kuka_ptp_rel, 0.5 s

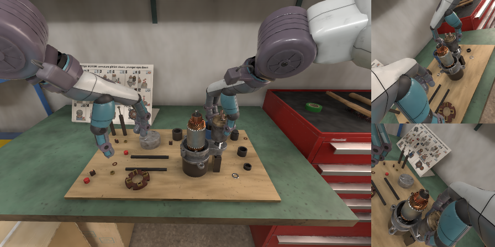R joints -7 136 52 125 83 -47 56, 663 -88 189, 5 -2 -100, 89 45 3, 42, tips 21 25 153, 30 87 155, 7 88 155. L joints 125 63 -65 135 83 -80 42, 567 149 205, 0 0 -100, -85 52 0, 74, tips 21 -11 153, 30 -105 155, 5 -105 154. Torso joints 323. Base. Camera 257 2 436, 86 2 -52, 2 -100 0

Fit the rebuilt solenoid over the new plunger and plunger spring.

R: PTP_REL {A1 -1.13, A2 0.17, A3 -0.95, A4 0.78, A5 -2.98, A6 0.90, A7 2.19}
R: GRIP(27.7)
L: PTP_REL {A1 0.02, A2 0.04, A3 0.02, A4 0.05, A5 0.02, A6 0.00, A7 0.02}
L: GRIP(73.6)
